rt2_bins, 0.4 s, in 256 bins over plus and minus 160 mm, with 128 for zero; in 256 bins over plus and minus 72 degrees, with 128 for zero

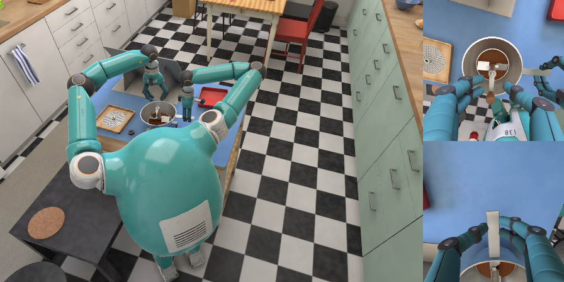R 330 -251 86, 1 1 -100, -82 58 0, 16, tips 0 -17 144, 12 16 146, -12 16 146. L 420 -128 189, -1 0 -100, -57 -82 0, 32, tips 0 25 145, 12 -24 147, -12 -24 147. Base. Camera -565 132 1031, 56 -33 -76, -47 -88 3

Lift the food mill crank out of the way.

0 128 128 128 128 128 128 253 128 128 128 128 128 128 128 128 128 129 129 113 128 128 127 190 128 128 128 128 128 128 128 128 128 128 128 128
